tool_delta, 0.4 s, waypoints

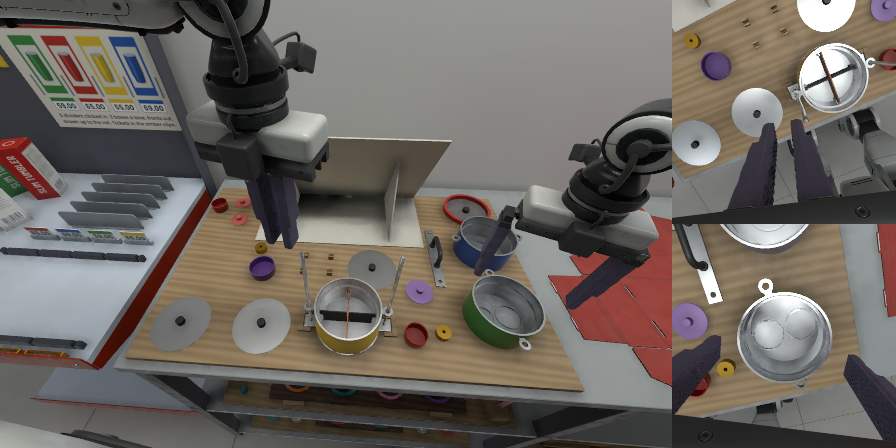R 313 389 253, 0 100 0, 89 0 -45, 128. L -74 274 254, 1 100 0, 94 -1 -34, 16. Base. Head 13 45. Camera 531, 0 71 71, 100 0 0

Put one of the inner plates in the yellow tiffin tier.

R500500500500500500500 L470447569500499518500 B500500500
